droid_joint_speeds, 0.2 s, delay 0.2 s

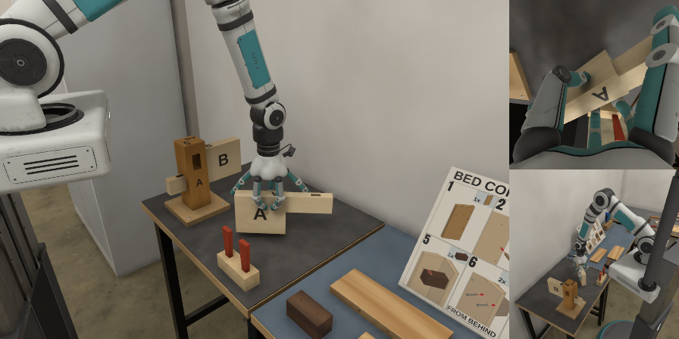R joints -13 53 108 1 19 128, 528 109 915, 0 0 -100, -43 -90 0, 31, tips 0 -23 146, 105 -34 136, 11 21 145, -11 21 145, -106 -34 135. Torso joints 889. Base. Camera 220 -682 1434, 29 85 -44, 94 -34 -4

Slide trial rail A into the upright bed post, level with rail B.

[-0.03, -0.07, 0.09, -0.01, -0.02, -0.67, 0.90, 0.000, 0.000, 0.000, -0.024, 0.006, 0.013, 0.006, -0.006, 0.000, -0.005, 0.000, 0.000, 0.014, 0.006, 0.010, 0.000, 0.000, 0.000, 0.00]
